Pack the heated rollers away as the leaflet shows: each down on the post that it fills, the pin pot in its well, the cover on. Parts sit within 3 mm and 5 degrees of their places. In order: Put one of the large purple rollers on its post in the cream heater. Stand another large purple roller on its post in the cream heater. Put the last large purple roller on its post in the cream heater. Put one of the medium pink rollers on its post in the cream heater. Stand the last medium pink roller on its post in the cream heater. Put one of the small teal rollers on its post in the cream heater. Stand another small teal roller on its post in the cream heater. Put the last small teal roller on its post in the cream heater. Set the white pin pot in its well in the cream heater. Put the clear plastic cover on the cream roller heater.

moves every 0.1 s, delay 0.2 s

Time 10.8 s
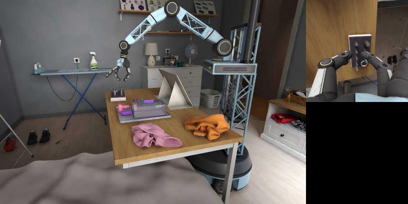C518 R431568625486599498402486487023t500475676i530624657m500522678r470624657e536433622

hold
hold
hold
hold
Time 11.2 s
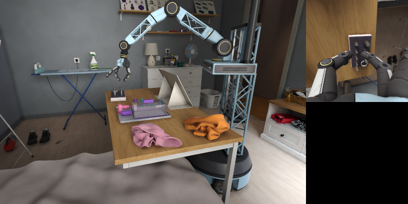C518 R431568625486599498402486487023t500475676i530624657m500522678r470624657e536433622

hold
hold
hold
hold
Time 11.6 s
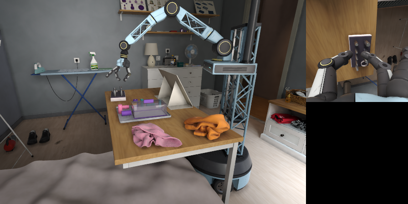C518 R431568625486599498402486487023t500475676i530624657m500522678r470624657e536433622

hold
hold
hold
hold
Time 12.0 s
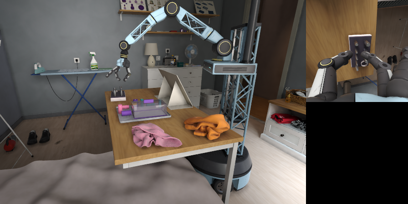C518 R431568625486599498402486487023t500475676i530624657m500522678r470624657e536433622

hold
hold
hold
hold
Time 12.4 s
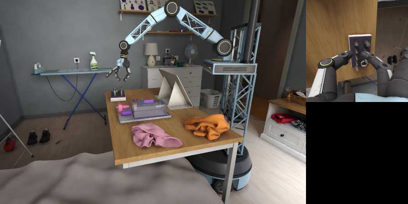C518 R431568625486599498402486487023t500475676i530624657m500522678r470624657e536433622

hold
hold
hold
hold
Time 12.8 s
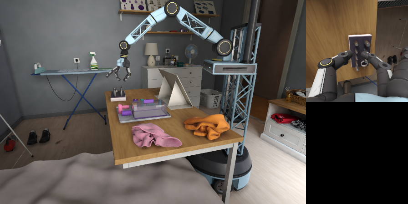C518 R431568625486599498402486487023t500475676i530624657m500522678r470624657e536433622

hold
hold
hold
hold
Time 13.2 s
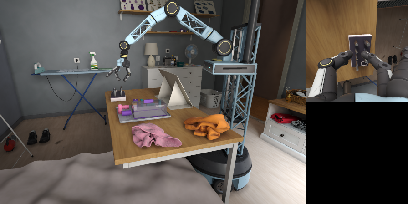C518 R431568625486599498402486487023t500475676i530624657m500522678r470624657e536433622

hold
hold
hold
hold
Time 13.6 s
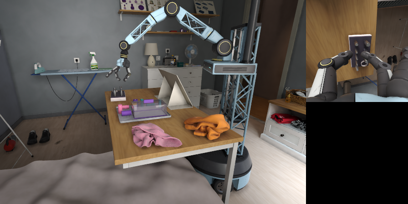C518 R431568625486599498402486487023t500475676i530624657m500522678r470624657e536433622

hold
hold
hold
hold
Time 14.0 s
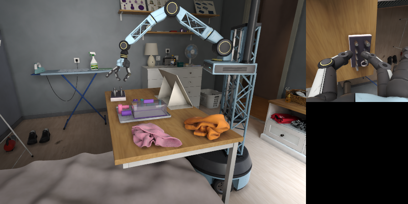C518 R431568625486599498402486487023t500475676i530624657m500522678r470624657e536433622

R502499507t500497500m500503500
R505498515500499500500t500494500m500507500
R510496527501497500500t500491500m500509500
R514495536501496499500t500490500m500510500
R520495545502495499500
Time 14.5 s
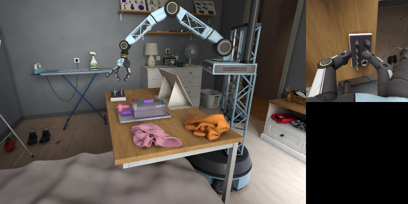C518 R432568628486599498402486486028t500473676i530624657m500525678r470624657e536432624

R525497550502494499500
R530497552502493500500
R532497551502493500500
R535498550502492499500
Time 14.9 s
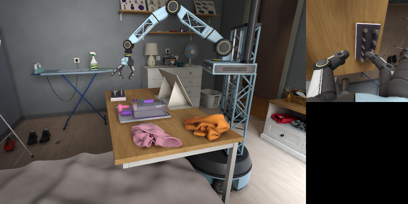C518 R439566645487599500403487479047t500464676i530624657m500534678r470624657e540428633

R536499548503492499500
R538500547503492499500
R540501545503491499500
R542502544503491499500
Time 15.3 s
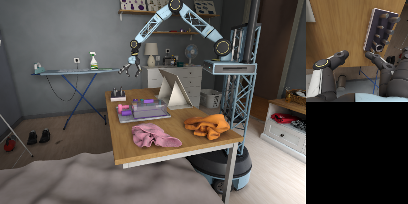C518 R452566665487599501406488468048t500463676i530624657m500535678r470624657e548422644

R543503543503491500500
R544503541503491500500
R545504540503490500500
R546505538504490500500
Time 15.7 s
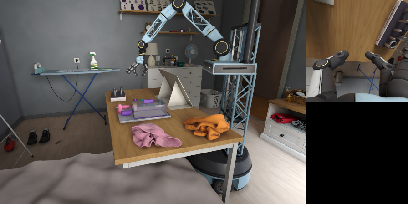C518 R468566683487599504411490456048t500463676i530624657m500535678r470624657e556417655

R548506537504490500500
R549506535503490500500
R550507535503490500500
R550508534503490501500
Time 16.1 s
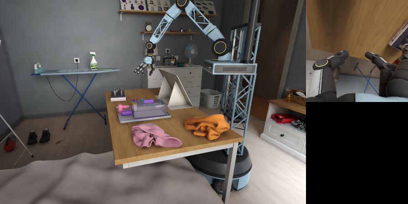C518 R486568699485599507418491443048t500463676i530624657m500535678r470624657e567413664

R550508532504490501500
R552509531504490501500
R552510529503489501500
R553511527503489501500
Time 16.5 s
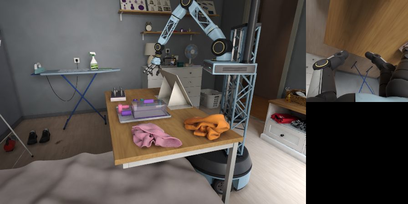C518 R506571713483598509427493432048t500463676i530624657m500535678r470624657e578410674

R554512526503489501500
R554513523503489502500
R553513521503489502500
R553514518503490502500
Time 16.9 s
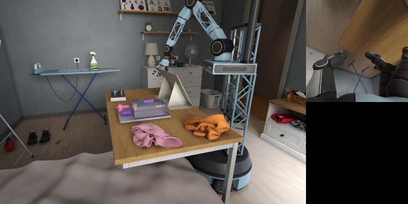C518 R527575724479597510439495421048t500463676i530624657m500535678r470624657e592409685

R552516515503490502500
R552518512502490502500
R553519510502489502500
R555521506502489502500
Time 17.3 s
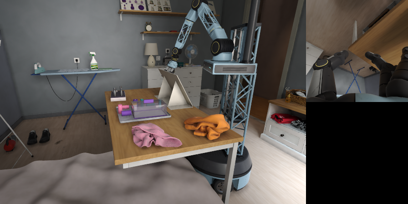C518 R547581732475596511451497413048t500463676i530624657m500535678r470624657e609411696

R555523500502489503500
R551524496502491503500
R543524491502492502500
R531520488502494501500
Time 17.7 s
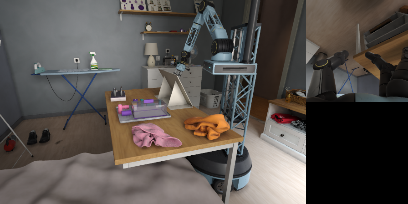C518 R566588735471595510464499407048t500463676i530624657m500535678r470624657e628416707

R521514490501496501500e513509509
R512508493e510506506
hold
R500501499
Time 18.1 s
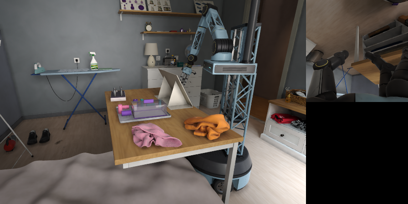C518 R582597731467594509475500403048t500463676i530624657m500535678r470624657e636421712

hold
hold
hold
R499500500500499500500
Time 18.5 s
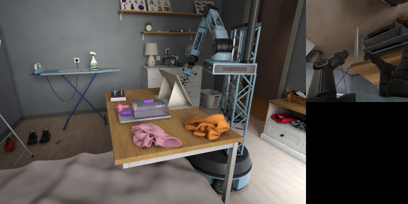C518 R584598731467594509475500403048t500463676i530624657m500535678r470624657e638422713

B500500499
R499500499 B500500497
B500500496
R498499499 B500500495
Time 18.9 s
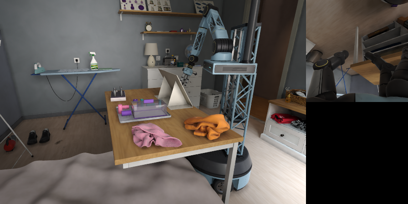C518 R583598731467594508475500403048t500463676i530624657m500535678r470624657e638422713

R497500499 B500500494
R496500498500499500500 B500500493
R496500497 B500500492
R496499497500499500500 B500500491
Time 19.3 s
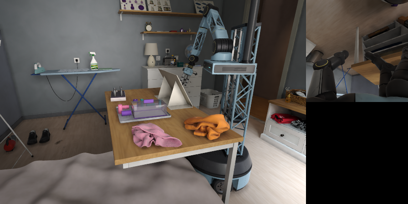C518 R584598731467594509474500403048t500463676i530624657m500535678r470624657e638422713

R495500497500499500500 B500500490
R493500496500498500500 B500500489
R492500496500498500500 B500500488
R492500495500498500500 B500500487
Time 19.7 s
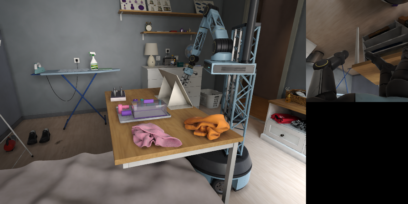C518 R585598732467594509473500404048t500463676i530624657m500535678r470624657e639422714

R491500495500498500500 B500500486
R491500494500497500500 B500500485
R489499494500497500500 B500500484
R489500493500497500500 B500500484
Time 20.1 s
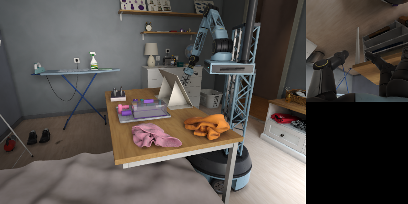C518 R586598733467594509473500404048t500463676i530624657m500535678r470624657e639422714

R488500493500497500500 B500500483
R487500493500497500500 B500500482
R487500493500497500500 B500500481
R486500492500497500500 B500500480
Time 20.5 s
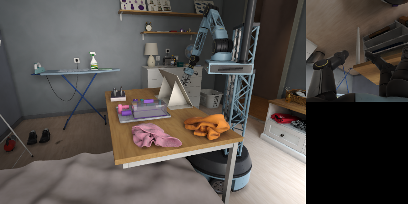C518 R587598733467594509472500404048t500463676i530624657m500535678r470624657e639422715

R485500491500496500500 B500500479
R485499491500496500500 B500500479
R484500491500496500500 B500500478
R484500491500496500500 B500500477
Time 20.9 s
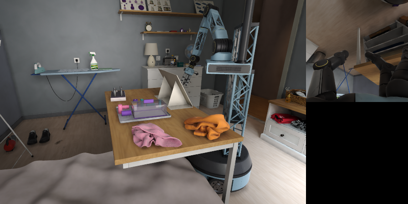C518 R588598734467594510471500404048t500463676i530624657m500535678r470624657e639422715

R483500490500496500500 B500500477
R482500490500496500500 B500500477
R481500490500496500500 B500500476
R482500491500496500500 B500500475
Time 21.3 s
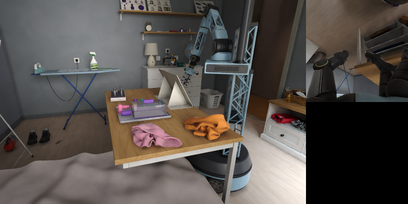C518 R589598734468594510471500404048t500463676i530624657m500535678r470624657e639421716

R482500490500495500500 B500500475
R481500489500495500500 B500500474
R480500489500495500500 B500500474
R480500489500495500500 B500500473
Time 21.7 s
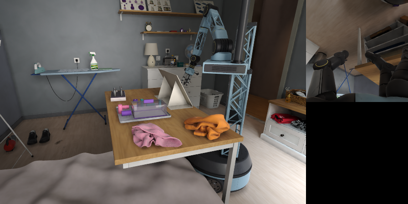C518 R590598734468594510470500405048t500463676i530624657m500535678r470624657e639421716

R480500489500495500500 B500500473
R479500489500495501500 B500500473
R478499489500495501500 B500500473
R478499488500495500500 B500500473
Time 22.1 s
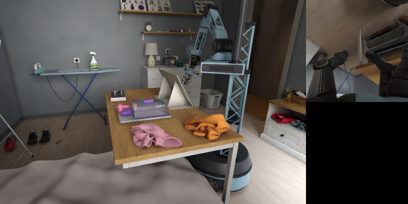C518 R590598735468594511469501405048t500463676i530624657m500535678r470624657e639421717

R478500488500495500500e485500499 B500500473
R478500488499495500500e486501500 B500500473
R480500488499495500500e486501500 B500500472
R479499489500494500500 B500500472
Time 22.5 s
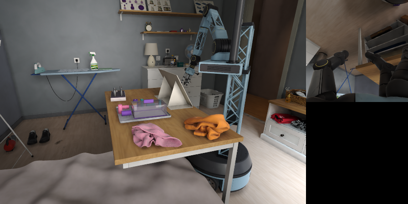C518 R590598735468594511469501405048t500463676i530624657m500535678r470624657e639421718

R478501488500494500500 B500500472
R478500489500495500500 B500500473
R478500488500495500500 B500500473
R478500488500495500500 B500500473
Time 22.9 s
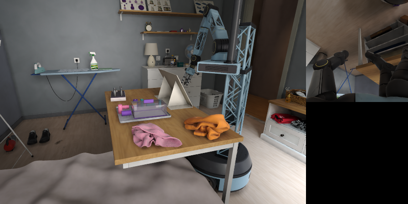C518 R591598735468594511469500405048t500463676i530624657m500535678r470624657e640421719

R478500488500494500500 B500500473
R478500489500495500500 B500500473
R478499489500495500500 B500500473
R478499489500495500500 B500500474
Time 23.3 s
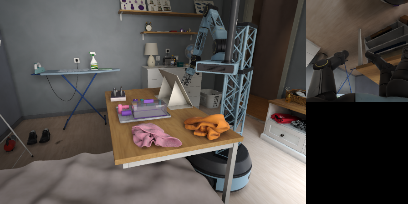C518 R591598735468594511469500405048t500463676i530624657m500535678r470624657e639421720

R479500489500494501500 B500500474
R479500489500495501500 B500500475
R480500489500495500500 B500500475
R479500489500495500500 B500500476
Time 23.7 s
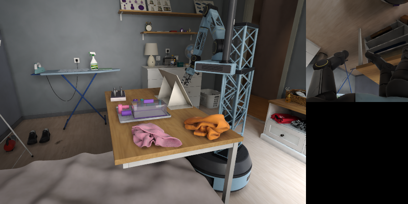C518 R591598735467594511469500405048t500463676i530624657m500535678r470624657e639420720

R480500490500495500500 B500500476
R481500490500495500500 B500500476
R481500490500495500500 B500500477
R481500490500496500500e488501500 B500500478
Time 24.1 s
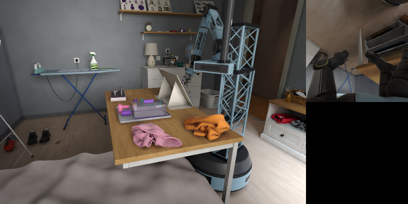C518 R591598736467594511469500405048t500463676i530624657m500535678r470624657e639420721

R482500490500496500500e488501500 B500500479
R482500490500496500500e487500500 B500500479
R482500491500495500500e485500499 B500500479
R483500492500496500500e486500499 B500500480
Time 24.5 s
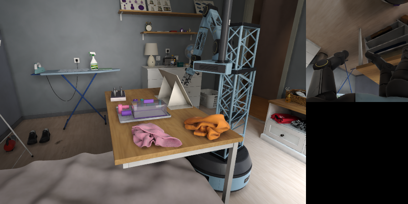C518 R591598735468594511468500405048t500463676i530624657m500535678r470624657e639420722

R484499492500496500500e487500499 B500500481
R484499491500496500500e487500499 B500500483
R484500491500496500500e486500499 B500500483
R485500492499497500500e487500499 B500500484
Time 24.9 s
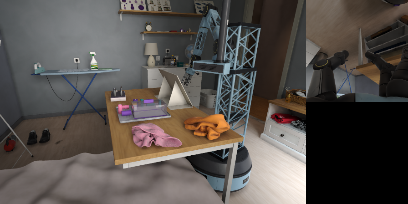C518 R591598735468594511469501405048t500463676i530624657m500535678r470624657e639420722

R486500493499497500500 B500500485
R487500494500497500500 B500500486
R488500493500497501500 B500500487
R489500494500497501500 B500500487
